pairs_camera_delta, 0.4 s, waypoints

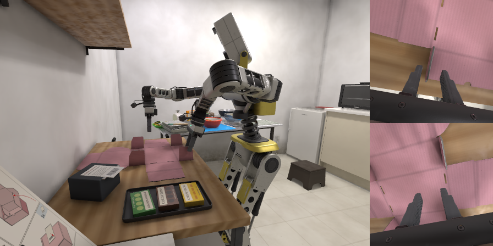R -199 34 1001, -1 100 8, -24 -8 97, 35. L 18 118 867, -31 94 16, -23 -23 95, 35. Base. Camera 1202, 0 -98 -20

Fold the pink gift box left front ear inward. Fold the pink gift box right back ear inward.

R: position x=-82 y=+18 z=+10 rotation rx=+5.0 ry=-0.2 rz=+3.0 grip=-1 | L: position x=+14 y=+1 z=-4 rotation rx=-6.3 ry=-3.8 rz=+15.3 grip=-1 | base forward=+0 left=+0 turn_left=+0.0
